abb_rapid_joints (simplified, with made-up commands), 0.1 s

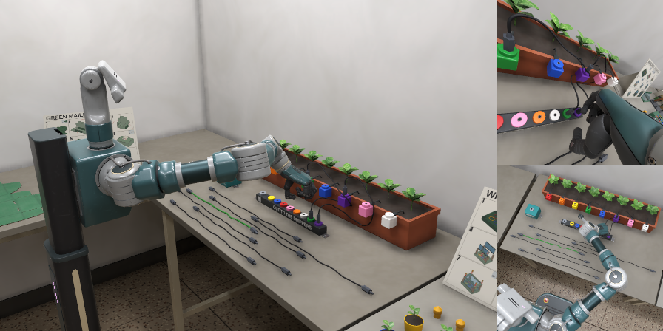R joints 101 34 -110 86 -118 80 -86, 658 -181 109, -3 -4 -100, 79 -61 0, 16, tips 17 25 106, 17 69 108, 6 43 74, -10 40 66, -21 39 60. Torso joints 626. Base. Camera -342 -1390 836, 51 78 -35, 83 -56 -4
MoveAbsJ [101.2,34.2,-110.4,86.0,-117.7,79.8,-86.0], v10, fine, tool0;
g_MoveTo 16.5;
Set_thumb [17.0,24.7,106.4];
Set_index [17.1,68.9,107.5];
Set_middle [6.4,43.3,74.3];
Set_ring [-10.0,40.4,66.2];
Set_little [-21.5,38.7,59.6];
Set_torso [625.6];
Set_base [0.0,0.0,0.0];

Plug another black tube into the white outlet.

MoveAbsJ [102.3,35.0,-113.8,88.6,-118.9,80.6,-96.2], v150, fine, tool0;
g_MoveTo 16.7;
Set_thumb [17.2,24.2,106.5];
Set_index [17.1,69.6,107.4];
Set_middle [6.3,43.3,74.4];
Set_ring [-10.0,40.5,66.4];
Set_little [-20.7,38.8,59.5];
